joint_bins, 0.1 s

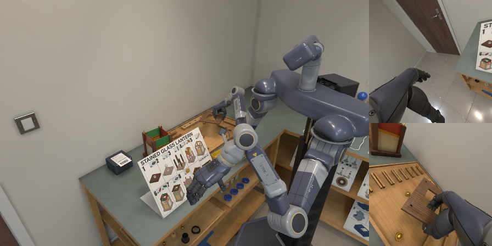R joints 79 29 22 98 22 -104 -51, 142 -624 144, 0 0 -100, 76 -65 0, 34, tips 15 21 124, 24 69 126, 6 70 125, -10 42 56, -22 41 51. L joints 28 69 -32 98 36 -115 25, 535 209 362, 0 0 -100, -100 0 0, 96, tips 15 12 123, 21 -106 124, 4 -106 125, -13 -107 122, -28 -104 102. Torso joints 579. Base. Camera 733 759 963, -20 -84 -49, -96 26 -4

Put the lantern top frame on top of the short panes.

119 133 122 128 130 122 131 50 128 128 128 128 128 128 128 128 128 128 128 128 128 128 128 128 128 128 128 128 128 128 255 128 128 128 128 128 128 128 128 128 128 128 128 128 128 128 128 128 128 128
